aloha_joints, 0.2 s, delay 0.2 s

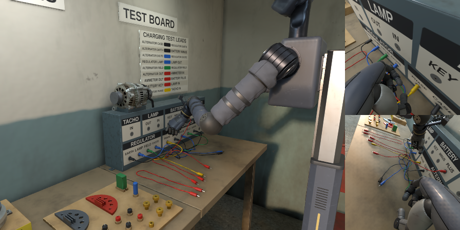R joints 21 63 -35 118 85 -60 -21, 399 -210 181, -16 10 -98, 51 86 0, 8, tips 17 30 107, 18 64 107, 6 44 74, -10 41 66, -21 39 59. L joints 38 19 -51 88 8 -89 124, 616 115 123, 35 -37 -86, -39 -89 22, 8, tips 17 -30 106, 18 -64 107, 6 -43 74, -10 -40 66, -21 -39 59. Torso joints 812. Base. Camera -129 1115 496, 59 -78 -21, -80 -60 0
[0.672, 0.329, -0.898, 1.539, 0.136, -1.546, 2.160, 0.09, 0.017, -0.030, 0.106, 0.018, -0.064, 0.107, 0.006, -0.043, 0.074, -0.010, -0.040, 0.066, -0.021, -0.039, 0.059, 0.362, 1.100, -0.608, 2.060, 1.491, -1.054, -0.375, 0.09, 0.017, 0.030, 0.107, 0.018, 0.064, 0.107, 0.006, 0.044, 0.074, -0.010, 0.041, 0.066, -0.021, 0.039, 0.059, 0.812, 0.000, 0.000, 0.000]

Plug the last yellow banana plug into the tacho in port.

[0.650, 0.620, -0.898, 1.816, 0.420, -1.337, 1.725, 0.09, 0.018, -0.030, 0.106, 0.018, -0.064, 0.107, 0.006, -0.043, 0.074, -0.010, -0.040, 0.066, -0.022, -0.039, 0.059, 0.523, 0.868, -0.753, 1.908, 1.524, -1.277, -0.696, 0.09, 0.017, 0.030, 0.106, 0.018, 0.063, 0.107, 0.006, 0.044, 0.074, -0.010, 0.041, 0.066, -0.021, 0.039, 0.060, 0.811, 0.000, 0.000, 0.000]
